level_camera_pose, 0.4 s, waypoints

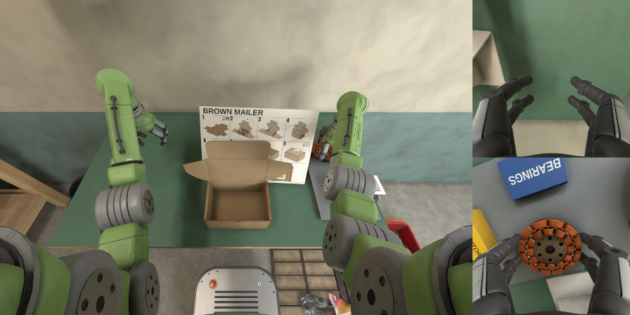R 390 664 511, 0 100 0, -26 0 -97, 89, tips 19 -54 148, 18 51 147, -18 51 147, -18 -57 147. L -311 533 464, -1 99 14, -100 0 -1, 59, tips 18 38 147, 18 -38 146, -18 -38 146, -18 37 146. Base. Head 0 54. Camera 701, 0 81 58, 100 0 0
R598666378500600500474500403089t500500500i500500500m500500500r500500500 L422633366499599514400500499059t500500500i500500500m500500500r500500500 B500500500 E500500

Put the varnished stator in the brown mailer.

R597665378500600500475501403072t500525499i500458493m500457492r500546494 L422633366499599514400500499060
